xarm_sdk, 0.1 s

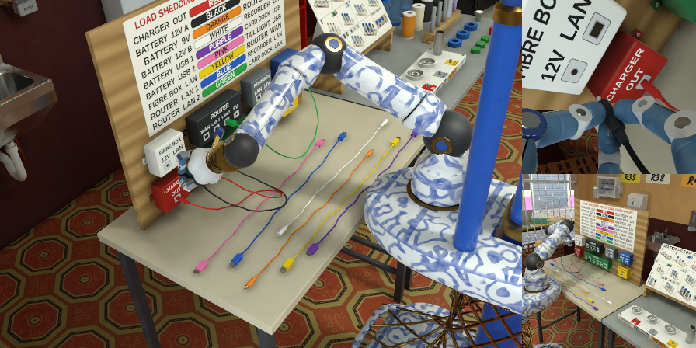R 577 369 177, 81 -3 -59, -59 -2 -81, 7, tips 0 -12 144, 11 6 146, -8 5 145. Base. Camera -273 1089 975, 52 -61 -60, -80 -60 -8
arm.set_servo_cartesian([577.3, 369.1, 176.6, -126.1, -1.7, -90.6])
arm.set_gripper_position(41)
arm.move_thumb(0.0, -11.7, 143.8)
arm.move_index(11.2, 6.2, 145.9)
arm.move_middle(-8.3, 5.1, 145.2)
base.move(0.0, 0.0, 0.0)

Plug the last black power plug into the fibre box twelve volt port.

arm.set_servo_cartesian([589.8, 367.3, 179.5, -125.1, -1.5, -89.5])
arm.set_gripper_position(57)
arm.move_thumb(0.0, -5.7, 140.8)
arm.move_index(-15.8, -2.8, 126.9)
arm.move_middle(16.7, 0.0, 129.2)
